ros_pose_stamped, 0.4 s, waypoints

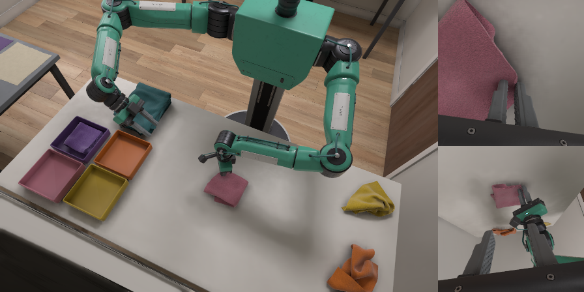R 577 -295 250, -3 74 -67, -100 -3 0, 43. L 524 -18 21, 10 5 -99, -84 -54 -11, 10. Base. Camera 976 118 1049, -47 -17 -86, -41 91 4
right_pose: {position: {x: 0.5770, y: -0.2947, z: 0.2502}, orientation: {x: -0.656, y: 0.636, z: 0.294, w: 0.282}}
right_gripper: {position: 0.0434}
left_pose: {position: {x: 0.5245, y: -0.0179, z: 0.0205}, orientation: {x: -0.876, y: 0.480, z: -0.031, w: 0.046}}
left_gripper: {position: 0.0099}
base: {forward: 0.0000, left: 0.0000, turn_left: 0.000}

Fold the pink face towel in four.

right_pose: {position: {x: 0.5773, y: -0.2948, z: 0.2500}, orientation: {x: -0.656, y: 0.636, z: 0.294, w: 0.282}}
left_pose: {position: {x: 0.5244, y: -0.0169, z: 0.0166}, orientation: {x: -0.878, y: 0.476, z: -0.027, w: 0.042}}
left_gripper: {position: 0.0020}
